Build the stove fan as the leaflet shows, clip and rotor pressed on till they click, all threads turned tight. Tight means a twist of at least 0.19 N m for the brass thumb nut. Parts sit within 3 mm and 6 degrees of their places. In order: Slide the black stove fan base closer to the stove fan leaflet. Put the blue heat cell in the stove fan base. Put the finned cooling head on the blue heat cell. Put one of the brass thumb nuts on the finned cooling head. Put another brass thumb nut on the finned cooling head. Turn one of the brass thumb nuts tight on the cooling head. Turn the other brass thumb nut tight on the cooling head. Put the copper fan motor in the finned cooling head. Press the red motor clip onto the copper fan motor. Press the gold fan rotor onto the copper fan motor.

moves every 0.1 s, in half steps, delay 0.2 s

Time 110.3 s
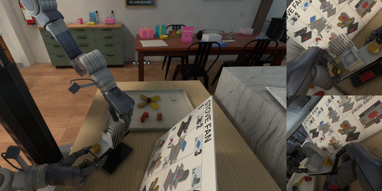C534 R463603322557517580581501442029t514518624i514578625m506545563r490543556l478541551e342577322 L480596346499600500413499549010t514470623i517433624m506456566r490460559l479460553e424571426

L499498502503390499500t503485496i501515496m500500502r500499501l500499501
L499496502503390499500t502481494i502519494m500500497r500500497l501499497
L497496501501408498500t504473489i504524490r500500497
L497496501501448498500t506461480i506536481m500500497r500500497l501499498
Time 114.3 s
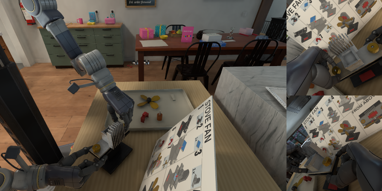C534 R463603322557517580581501442029t514518624i514578625m506545563r490543556l478541551e342577322 L480596346499600500408499540011t515471624i515433625m507456570r490460562l479460556e424570424

L499498502503392499500
L499498502503392499500t500502500m500500501r500500501l500500501
L497496501501410498500i500501500
L496496500501452498500
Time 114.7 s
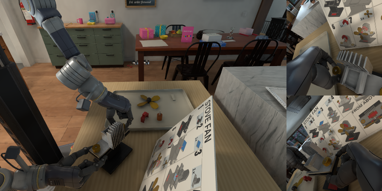C534 R463603322557517580581501442029t514518624i514578625m506545563r490543556l478541551e342577322 L480596346499600500405500469011t515471624i515434625m507456570r490460562l479460556e426566411

Lt501501500
hold
hold
L498500499500496500500t500501501i500500501m499500503r500500503l500501503
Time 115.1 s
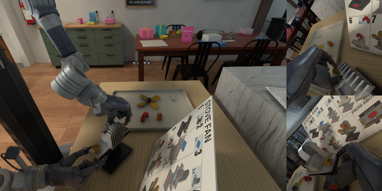C534 R463603322557517580581501442029t514518624i514578625m506545563r490543556l478541551e342577322 L480596346501600500419501441012t515472624i515434625m507456571r490460563l479460557e427560401

L498500499500500500500t500489498i501510498m499500502r500500502l500501502e509494499
L500500500500540500500t503472490i505527490m500500499r500499499l500500499
L499500502500584500500t505459479i508540478m500500497r500500497l501499497
L499498502499604502500t505467485i503532484m500500497r500500497
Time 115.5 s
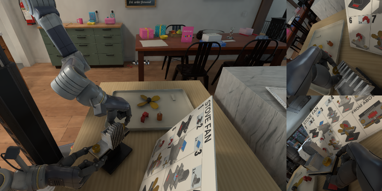C534 R463603322557517580581501442029t514518624i514578625m506545563r490543556l478541551e342577322 L480596346500600500417501444008t515469624i516436625m506456573r490460565l478461559e428560401

L499498502500606500500t508474489i496525488m500500497r500500497l501499498
L498498504500606500500t511476490i502523490m500500497r500500497l500499498
L498498504500606500500t508481494i501517494m500500497l500500498
L498498499498608499500t508487496i494513495m500500497r500499497l500500498e508504551
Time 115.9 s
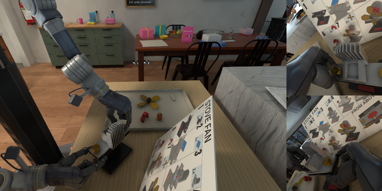C534 R463603322557517580581501442029t514518624i514578625m506545563r490543556l478541551e342577322 L480596346500600501404499528005t512467623i523438625m506456568r490460560l479460555e424570421

L496498498498600499500t507490498i493513495r500500498
L499498502500564500500t502495499i505505499m500500501r500500501l500499500
L497498501500520500500t497498499i511502500l500500501
L496500500500464500500t496499499i508500500
